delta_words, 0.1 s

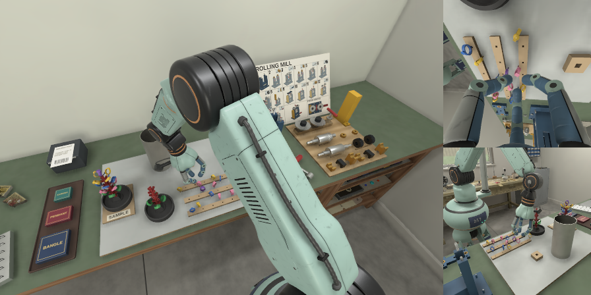R -100 650 464, 27 96 -1, 20 -5 98, 20, tips 0 -18 147, 16 9 146, -16 9 146. Base. Camera 736, 0 73 69, 100 0 0

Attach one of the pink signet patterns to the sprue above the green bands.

R right 10 down 12 away 2 tipaway 4 cw 1 tipright 2 open 1t500499500i500500501m500499501 B500500500
